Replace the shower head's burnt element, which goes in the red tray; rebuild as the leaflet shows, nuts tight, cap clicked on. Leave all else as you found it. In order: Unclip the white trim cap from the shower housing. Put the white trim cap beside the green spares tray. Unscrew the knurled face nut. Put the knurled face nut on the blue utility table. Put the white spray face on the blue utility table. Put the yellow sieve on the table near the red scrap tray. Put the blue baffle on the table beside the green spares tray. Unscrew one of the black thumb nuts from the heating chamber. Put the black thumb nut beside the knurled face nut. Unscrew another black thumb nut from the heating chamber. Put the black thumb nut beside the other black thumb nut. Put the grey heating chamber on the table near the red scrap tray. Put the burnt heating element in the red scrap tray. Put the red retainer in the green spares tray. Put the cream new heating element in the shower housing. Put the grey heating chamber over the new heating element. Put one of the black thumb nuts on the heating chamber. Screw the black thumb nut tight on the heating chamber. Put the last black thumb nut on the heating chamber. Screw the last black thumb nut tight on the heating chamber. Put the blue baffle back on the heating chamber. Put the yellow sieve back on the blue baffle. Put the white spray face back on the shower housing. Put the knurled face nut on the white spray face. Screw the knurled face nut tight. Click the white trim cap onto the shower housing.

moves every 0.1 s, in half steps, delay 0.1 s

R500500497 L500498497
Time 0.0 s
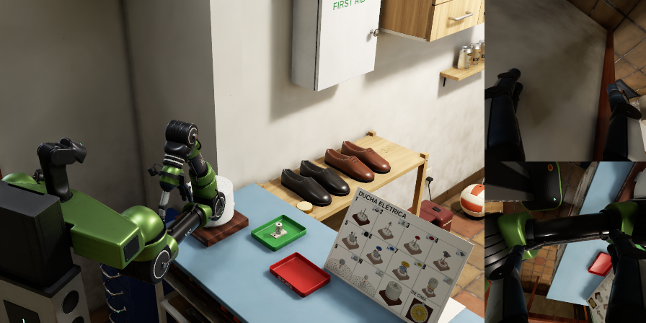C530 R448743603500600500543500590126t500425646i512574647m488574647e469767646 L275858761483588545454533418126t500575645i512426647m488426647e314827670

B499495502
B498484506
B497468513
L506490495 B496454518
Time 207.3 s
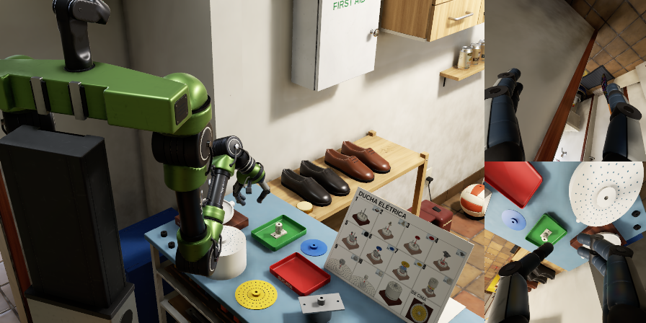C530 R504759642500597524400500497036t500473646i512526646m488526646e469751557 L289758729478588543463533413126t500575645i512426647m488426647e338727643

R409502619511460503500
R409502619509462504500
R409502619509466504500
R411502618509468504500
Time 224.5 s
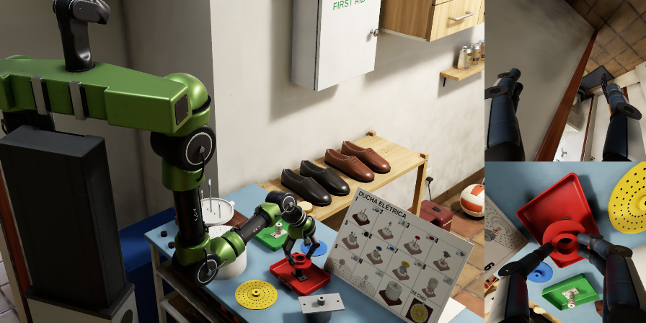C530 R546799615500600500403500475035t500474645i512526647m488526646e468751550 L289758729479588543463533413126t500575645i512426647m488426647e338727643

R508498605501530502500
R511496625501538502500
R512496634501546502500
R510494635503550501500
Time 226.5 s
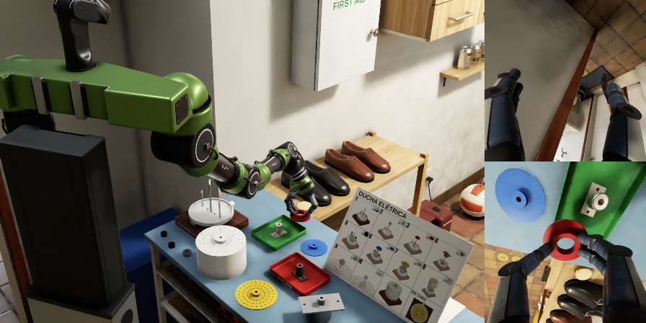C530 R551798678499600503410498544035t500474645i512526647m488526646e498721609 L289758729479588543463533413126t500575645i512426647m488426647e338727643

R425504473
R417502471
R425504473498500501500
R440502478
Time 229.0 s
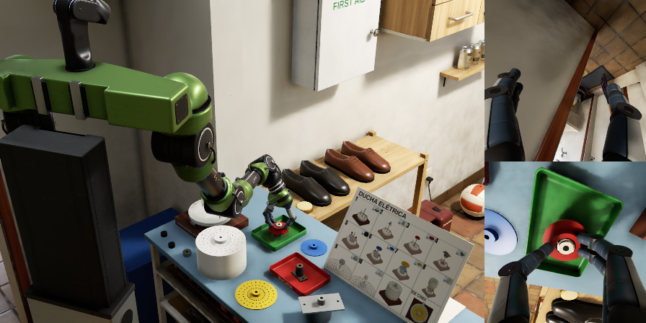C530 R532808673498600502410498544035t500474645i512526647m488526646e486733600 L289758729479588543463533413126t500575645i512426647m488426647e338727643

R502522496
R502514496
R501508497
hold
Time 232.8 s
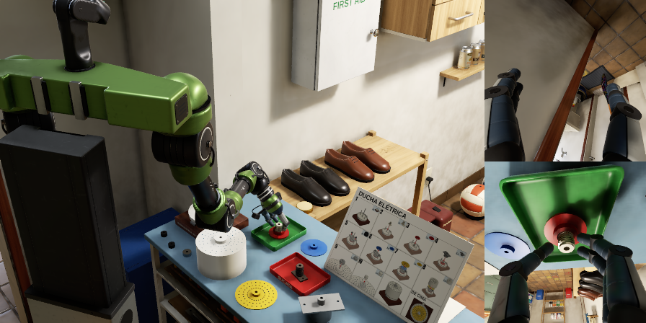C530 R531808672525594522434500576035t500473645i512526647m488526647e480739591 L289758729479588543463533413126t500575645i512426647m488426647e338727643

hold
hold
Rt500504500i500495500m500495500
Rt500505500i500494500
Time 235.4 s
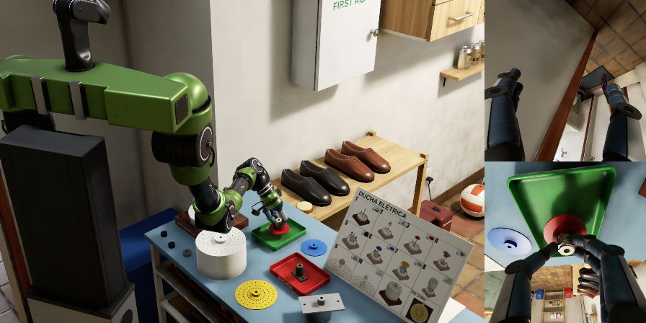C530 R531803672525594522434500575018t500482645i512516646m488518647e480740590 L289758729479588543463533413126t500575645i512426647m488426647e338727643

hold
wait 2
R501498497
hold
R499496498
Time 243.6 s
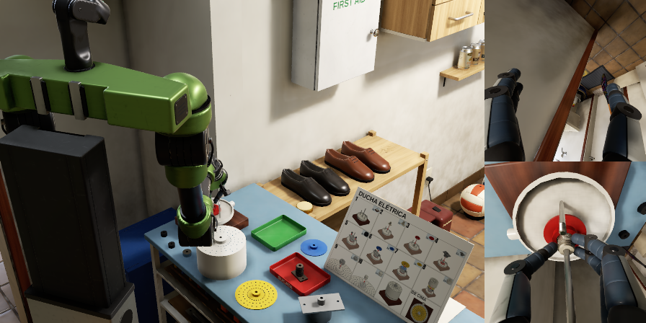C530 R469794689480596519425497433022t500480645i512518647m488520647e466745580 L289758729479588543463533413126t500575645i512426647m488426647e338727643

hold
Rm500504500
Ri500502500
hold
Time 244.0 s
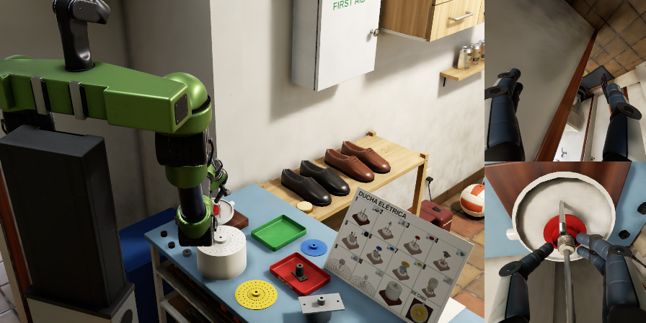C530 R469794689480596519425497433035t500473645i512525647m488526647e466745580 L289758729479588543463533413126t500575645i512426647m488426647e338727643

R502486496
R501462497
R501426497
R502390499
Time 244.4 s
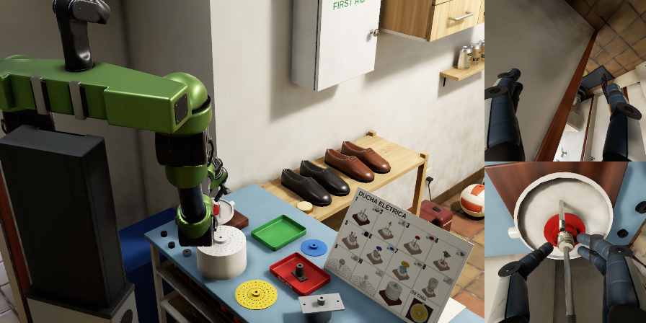C530 R469792689480596519425497433036t500473645i512526647m488526647e466745580 L289758729479588543463533413126t500575645i512426647m488426647e338727643

R501366497
R501352497
R509354488500502500500
R522368467497508499500
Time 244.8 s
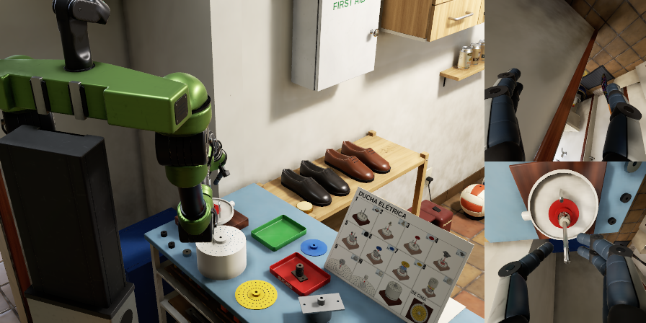C530 R469771689480596519425498434036t500473645i512526647m488526647e466744583 L289758729479588543463533413126t500575645i512426647m488426647e338727643

R543400440496518498500
R564444413496526498500
R579484392495534496500t500502500i500498500m500498500
R588512380495540496500t500506499i500495499m500494499
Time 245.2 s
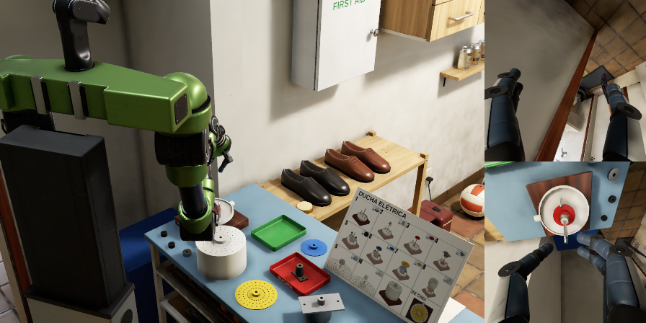C530 R475757681483596520419498441036t500473645i512526647m488526647e467744584 L289758729479588543463533413126t500575645i512426647m488426647e338727643

R590524376493544497500t500502499i500498499m500497499
R592530375492548495500t500508498i500493498m500493498
R591532378491550496500t500498501i500501501m500501501
R589532382491552496500i500502501m500502501
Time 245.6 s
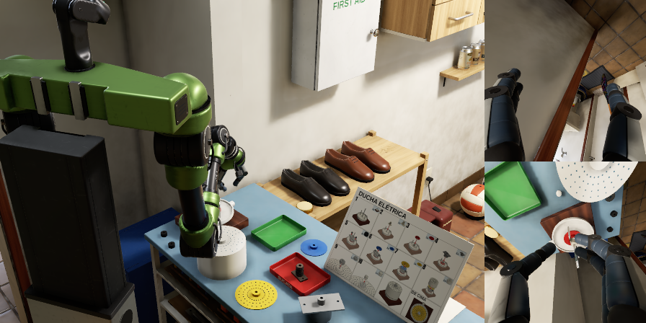C530 R489760662489597521408498461026t500478644i512521645m488521646e469748571 L289758729479588543463533413126t500575645i512426647m488426647e338727643

R586530384491554496500
R585530386491554496500
R582528389491554496500
R581528391490554499500
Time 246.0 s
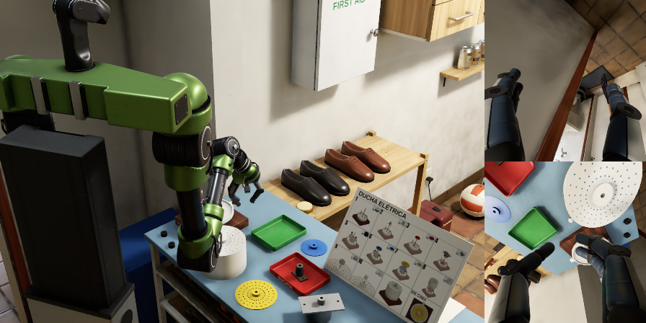C530 R503764644496598518401498489032t500475646i512524647m488523647e469750560 L289758729479588543463533413126t500575645i512426647m488426647e338727643

R580528394490554499500
R580528394490554499500
R580528394490554499500
R580528394491554501500
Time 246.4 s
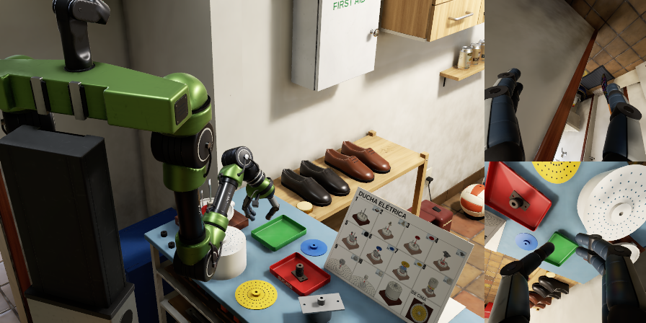C530 R515769628501599514402498518032t500475646i512524647m488524647e468751552 L289758729479588543463533413126t500575645i512426647m488426647e338727643

R579528392491554501500
R581528391491554501500
R584528389491554501500
R587528385490552504500
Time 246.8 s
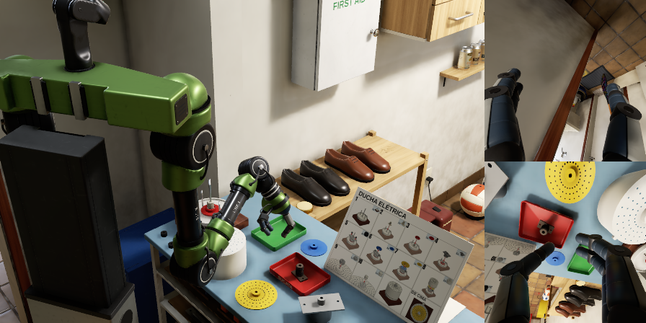C530 R527773612503600509411499545032t500475646i512524647m488524647e466751548 L289758729479588543463533413126t500575645i512426647m488426647e338727643

R587530383490552504500
R591530381493552504500
R591532378493550504500
R593534377493546504500
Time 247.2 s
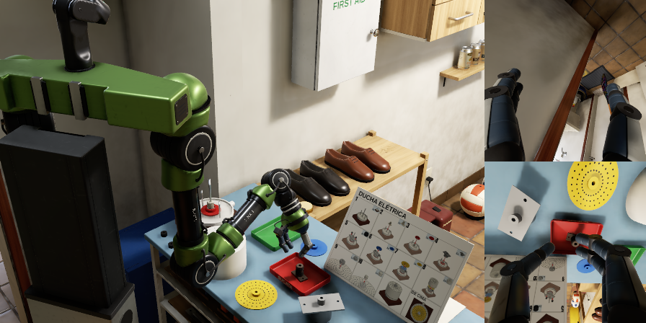C530 R541778594503600504427499568032t500475646i512524647m488524647e467751548 L289758729479588543463533413126t500575645i512426647m488426647e338727643

R589540382493542504500
R584550392495536503500
R566560412496528500500
R546564441496520500500
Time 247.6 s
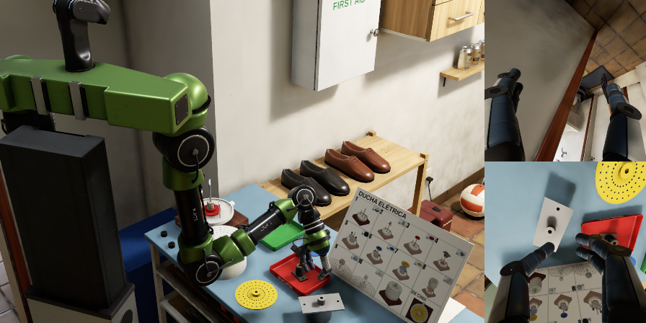C530 R554784576500600501444499583032t500475646i512524647m488524647e471751550 L289758729479588543463533413126t500575645i512426647m488426647e338727643

R524554466497512499500
R511536484
hold
hold
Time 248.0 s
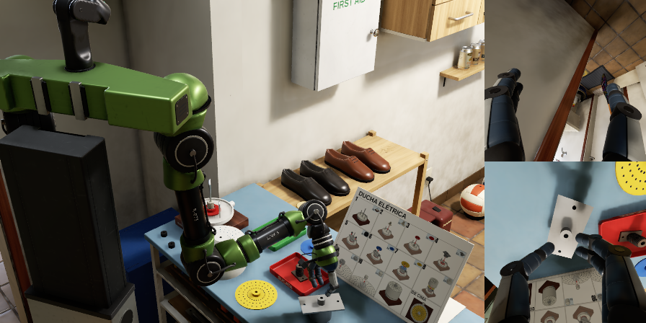C530 R559792570500600500450500587032t500475646i512524647m488524647e472751550 L289758729479588543463533413126t500575645i512426647m488426647e338727643

hold
hold
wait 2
R499522498501502502500
R499542498
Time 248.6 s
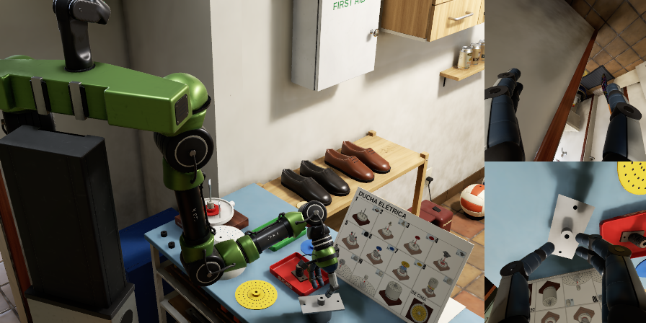C530 R559793570500600500450500587032t500475646i512524647m488524647e472751550 L289758729479588543463533413126t500575645i512426647m488426647e338727643

R499554498
R499552498
R499542498
R499532498
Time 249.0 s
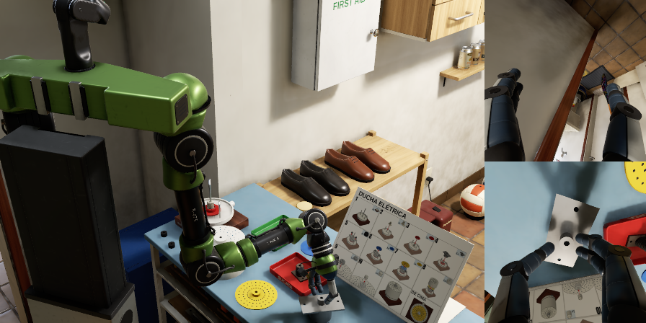C530 R558800570500600500451500587032t500475646i512524647m488524647e472751550 L289758729479588543463533413126t500575645i512426647m488426647e338727643

R501520497
R501514497
hold
hold
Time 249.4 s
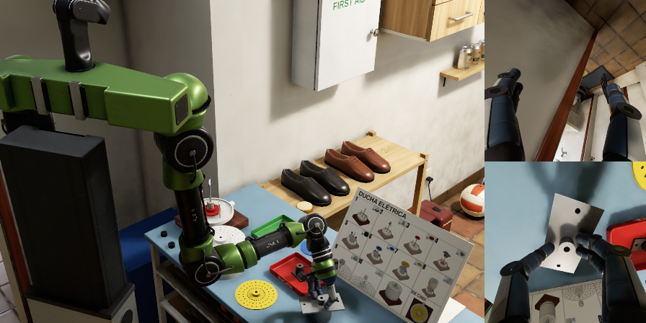C530 R558804570500600500451500587032t500475646i512524647m488524647e471751550 L289758729479588543463533413126t500575645i512426647m488426647e338727643

hold
Rt500509500i500492500m500491500
Rt500503500i500499500m500498500
Rt500506498i500495499m500495499
Rt500511496i500491497m500491497
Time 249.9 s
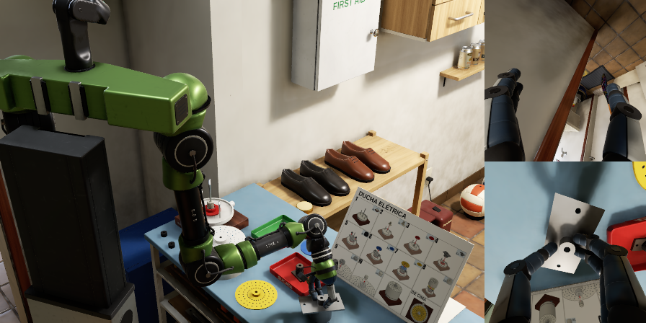C530 R558804570500600500451500587024t500479646i512521647m488519647e471751550 L289758729479588543463533413126t500575645i512426647m488426647e338727643

Rt500514495i500488497m500489496
hold
Rt500507498i500495499m500493498
Ri500494498
Rm500493498
R502498499t500508497
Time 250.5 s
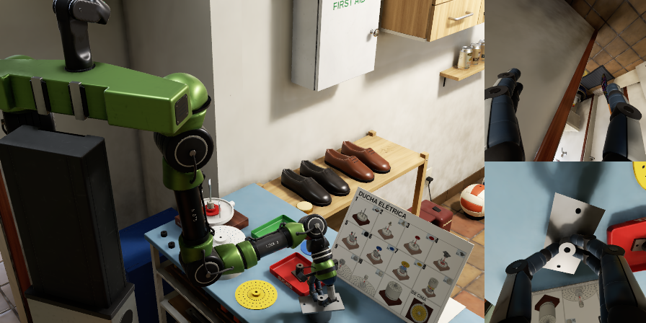C530 R558804570500600500451500587014t500485644i512516646m488515646e471751550 L289758729479588543463533413126t500575645i512426647m488426647e338727643

hold
R502496499i500493498m500492498
R499496498t500509497
R499494498
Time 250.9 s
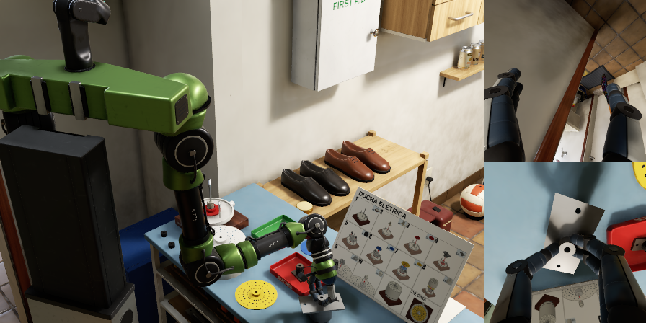C530 R559804570500600500451500587013t500485644i512515646m488515646e472751550 L289758729479588543463533413126t500575645i512426647m488426647e338727643

R499492498i500492498m500491497
R501490497
R501486497
R501480497
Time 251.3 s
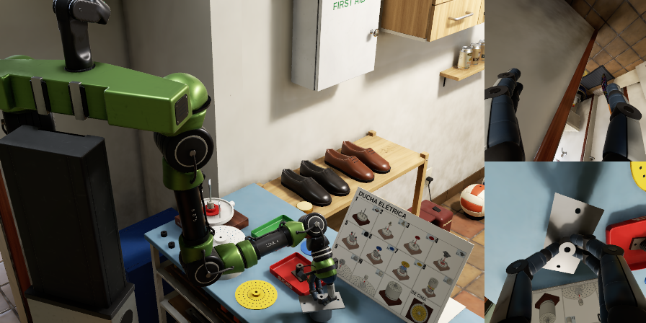C530 R558803570500600500451500587013t500485644i512515646m488515646e471751550 L289758729479588543463533413126t500575645i512426647m488426647e338727643

R501474497
R501468497
R501472497
hold
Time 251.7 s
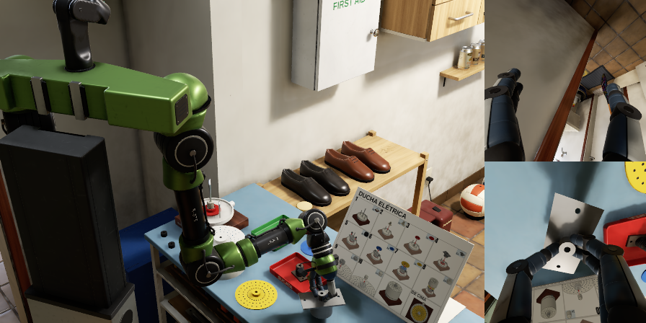C530 R559799570500600500451500587013t500485644i512515646m488515646e472751550 L289758729479588543463533413126t500575645i512426647m488426647e338727643

R499490498
hold
hold
hold
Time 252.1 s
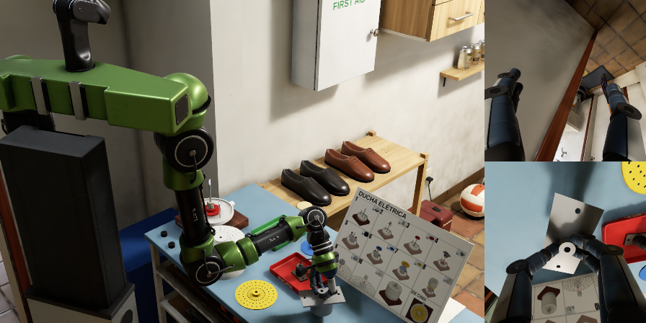C530 R558797570500600500451500587013t500485644i512515646m488515646e472751550 L289758729479588543463533413126t500575645i512426647m488426647e338727643

R501500497
R496496505500498500500
R485490518500494500500
R469478541500488500500
R448468565500478500500
R435458585500470500500
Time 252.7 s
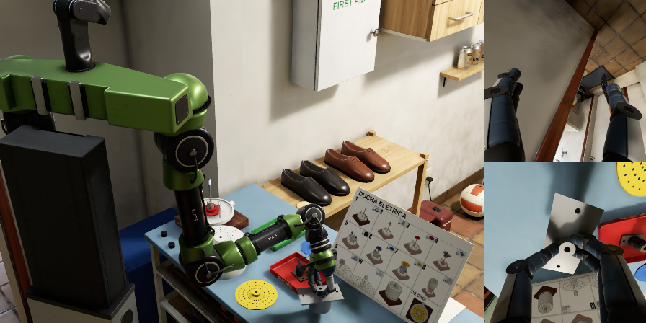C530 R557796573500600500449500586013t500485644i512515646m488515646e471751550 L289758729478588543463533413126t500575645i512426647m488426647e338727643

R424452598501462502500
R422450602501456502500
R420450603502452503500
R423452599501450502500
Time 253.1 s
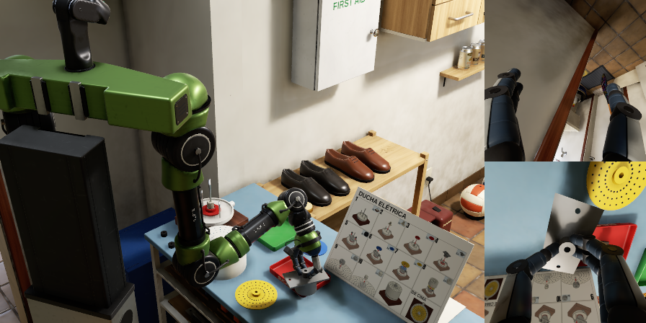C530 R546789587500600500434500575013t500485644i512515646m488515646e468751549 L289758729478588543463533413126t500575645i512426647m488426647e338727643

R428452596502448503500
R430454592501448502500
R432456589502448503500
R435458585501448502500
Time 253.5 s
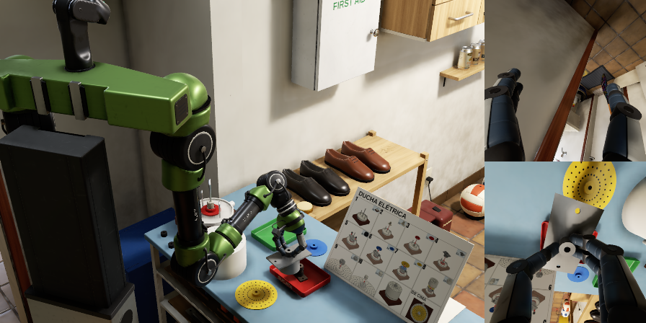C530 R534782603499600499416500555013t500485644i512515646m488515646e467751549 L289758729478588543463533413126t500575645i512426647m488426647e338727643

R437458584502448503500
R437460581501448502500
R439460580501448502500
R441460579501448502500
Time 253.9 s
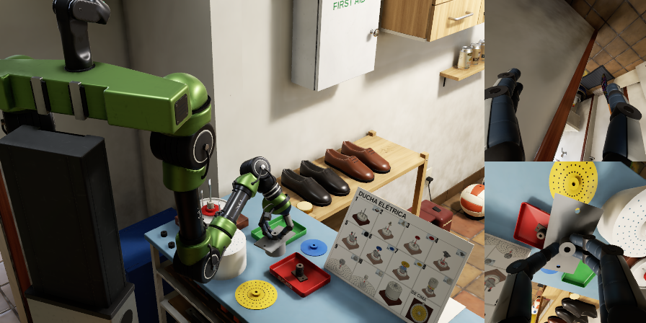C530 R524775616499600499404499529013t500485644i512515646m488515646e469751552 L289758729478588543463533413126t500575645i512426647m488426647e338727643

R442460578501448502500
R441462576501450502500
R441462576501450502500
R440462577499450503500
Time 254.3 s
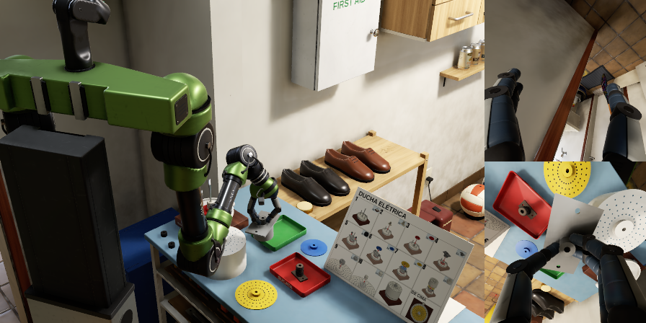C530 R515769629499600499400499502013t500485644i512515646m488515646e470751557 L289758729479588543463533413126t500575645i512426647m488426647e338727643

R440460577499448503500
R441460579499448503500i500491497
R441460579501448502500
R439460580501448502500
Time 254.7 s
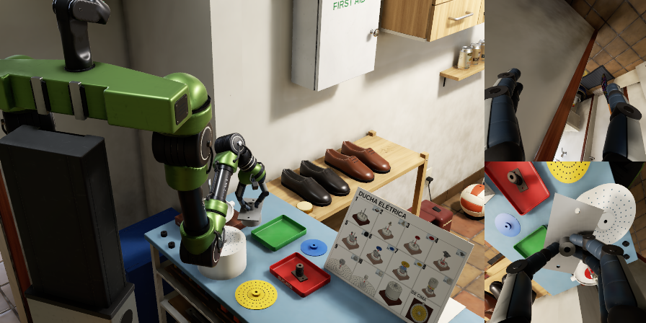C530 R505763642498600497403498474013t500485644i512515646m488515646e471749565 L289758729479588543463533413126t500575645i512426647m488426647e338727643

R437458581501448502500
R437456584501448502500
R436456587501450502500
R432454591501450502500
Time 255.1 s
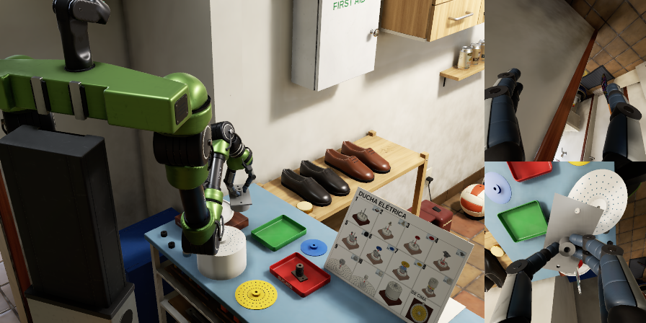C530 R496757655499600497414497448013t500485644i512515646m488515646e470747575 L289758729479588543463533413126t500575645i512426647m488426647e338727643

R428452593501450502500
R424450598501450502500
R422448602501450502500
R420456603500454500500
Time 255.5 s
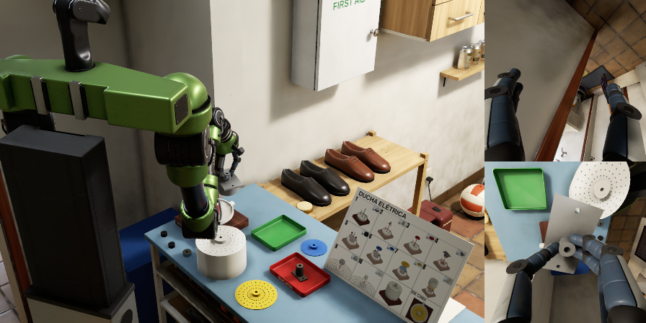C530 R485750670499600496431496427013t500485644i512515646m488515646e469742588 L289758729478588543463533413126t500575645i512426647m488426647e338727643

R423468599500460500500
R434492583501468502500
R454516559501476502500
R475528532
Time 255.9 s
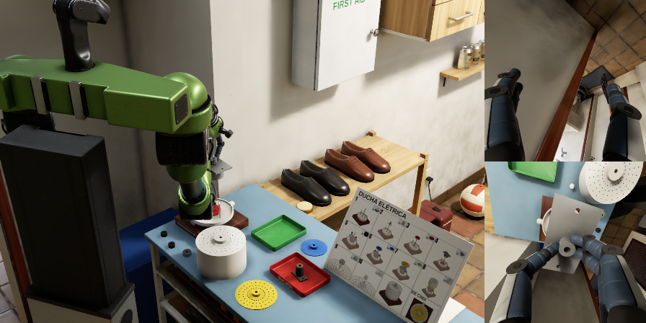C530 R473745686501600495450496413013t500485644i512515646m488515646e465735600 L289758729479588543463533413126t500575645i512426647m488426647e338727643

R490524511
hold
hold
R501500497
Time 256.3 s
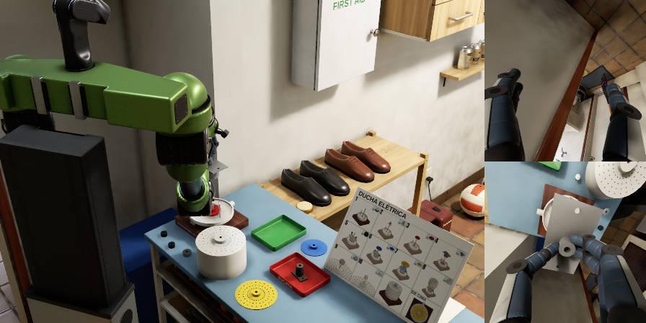C530 R469749691500600495455496411013t500485644i512515646m488515646e464734602 L289758729479588543463533413126t500575645i512426647m488426647e338727643

hold
hold
R500522496503498501500
R498544492
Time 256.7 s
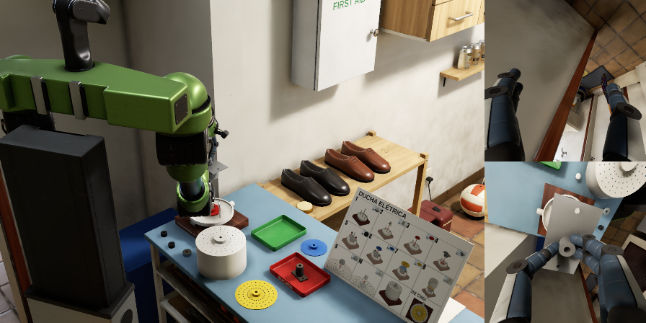C530 R469749691500600495455496411013t500485644i512515646m488515646e464734601 L289758729479588543463533413126t500575645i512426647m488426647e338727643

R499560491
R500560493
R500550496
R501540497
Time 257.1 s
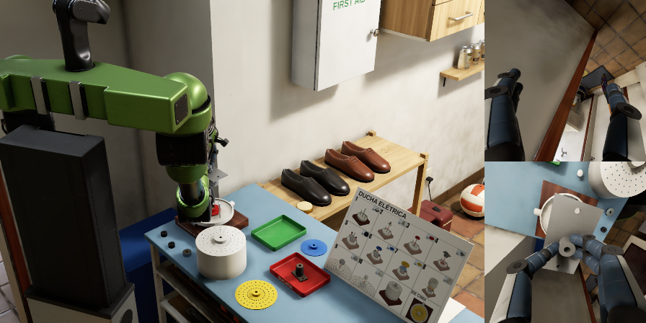C530 R469758690500600496456497410013t500485644i512515646m488515646e464737598 L289758729479588543463533413126t500575645i512426647m488426647e338727643

R501528497
R502520496
R502514496
R502512496
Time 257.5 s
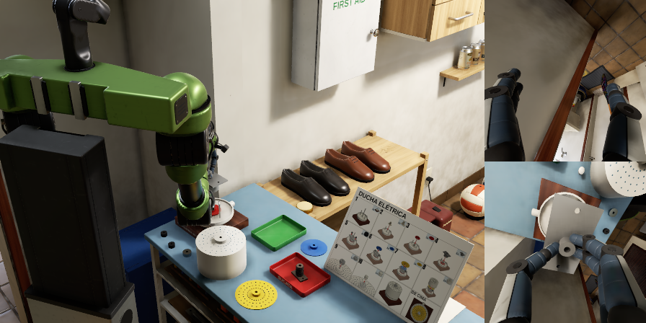C530 R469763690500600496456497410013t500485644i512515646m488515646e464738596 L289758729479588543463533413126t500575645i512426647m488426647e338727643

R501510497
R501508497
hold
hold
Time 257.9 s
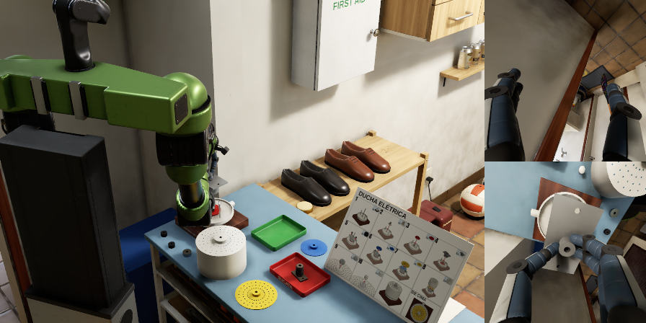C530 R469765690500600496456497410013t500485644i512515646m488515646e464738595 L289758729479588543463533413126t500575645i512426647m488426647e338727643

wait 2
R501510497
R501524497
R501536497
R502538496
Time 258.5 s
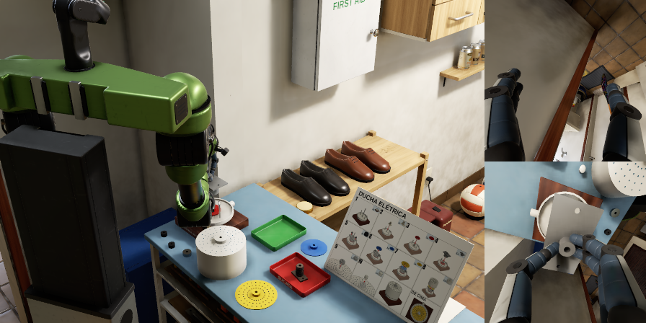C530 R469766690500600496456497410013t500485644i512515646m488515646e464739594 L289758729479588543463533413126t500575645i512426647m488426647e338727643

R502528496
R502516496
hold
hold
